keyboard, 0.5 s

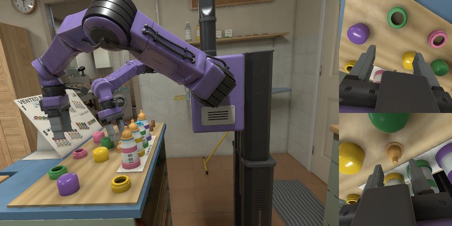R -241 269 784, 21 97 -12, 48 0 88, 49. L -372 182 618, 0 100 0, -20 0 98, 72. Base. Camera 344, -2 23 97, 100 8 0

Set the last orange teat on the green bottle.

R> f39
